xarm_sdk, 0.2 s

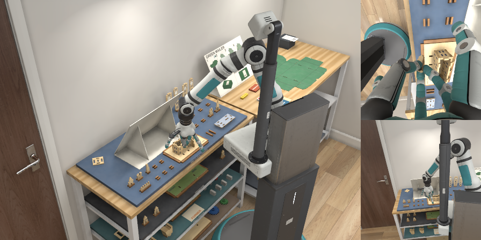R 297 355 149, 8 -2 -100, 76 -64 8, 3, tips 0 -9 146, 89 -29 145, 6 8 147, -6 8 146, -94 -31 144. Base. Camera -1073 1237 1461, 69 -43 -58, -54 -84 -1
arm.set_servo_cartesian([297.4, 354.8, 149.2, 175.5, -2.1, 49.9])
arm.set_gripper_position(18)
arm.move_thumb(0.0, -8.7, 145.9)
arm.move_index(88.6, -28.6, 145.0)
arm.move_middle(6.1, 8.0, 146.7)
arm.move_ring(-6.3, 7.9, 146.3)
arm.move_little(-94.0, -30.5, 143.5)
base.move(0.0, 0.0, 0.0)

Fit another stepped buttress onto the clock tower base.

arm.set_servo_cartesian([309.1, 328.5, 149.6, 175.9, -4.1, 41.4])
arm.set_gripper_position(0)
arm.move_thumb(0.0, 4.7, 136.7)
arm.move_index(88.7, -28.6, 144.9)
arm.move_middle(-2.2, -2.8, 137.5)
arm.move_ring(2.3, -2.6, 138.0)
arm.move_little(-93.9, -30.4, 143.6)
